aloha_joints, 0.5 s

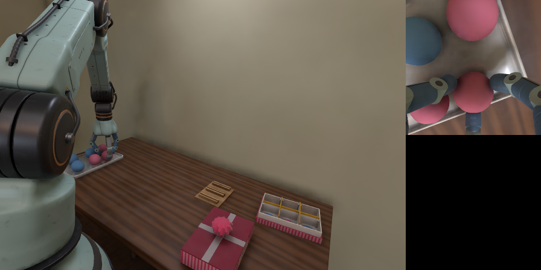R joints -46 45 88 -9 40 104, 363 417 38, 0 1 -100, 63 -78 -1, 40, tips 0 -28 147, 24 14 147, -24 14 148. Torso joints 260. Base. Camera -124 -356 435, 80 50 -33, 55 -83 7
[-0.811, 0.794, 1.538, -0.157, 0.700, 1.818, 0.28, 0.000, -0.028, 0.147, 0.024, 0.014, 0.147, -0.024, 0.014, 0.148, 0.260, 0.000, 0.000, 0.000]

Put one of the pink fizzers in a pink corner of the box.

[-0.813, 0.741, 1.548, -0.150, 0.741, 1.810, 0.14, 0.000, -0.018, 0.142, 0.011, 0.007, 0.141, -0.011, 0.007, 0.142, 0.260, 0.000, 0.000, 0.000]
